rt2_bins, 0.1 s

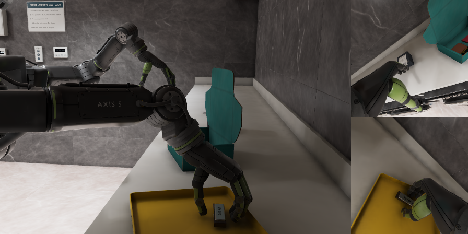R 603 -378 21, -1 -1 -100, 99 -16 -1, 41, tips 15 19 124, 21 75 125, 4 75 125, -12 75 121, -28 77 109. L 504 299 177, 0 0 -100, -100 0 0, 96, tips 15 12 123, 21 -106 124, 4 -106 125, -13 -107 122, -28 -104 102. Base. Camera 472 -983 319, 8 98 -19, 100 -8 1

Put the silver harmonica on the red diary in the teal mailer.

0 128 128 128 128 128 128 146 128 128 128 128 128 128 128 128 128 128 128 128 128 128 128 128 128 128 128 128 128 0 128 128 128 128 128 128 128 128 128 128 128 128 128 128 128 128 128 128
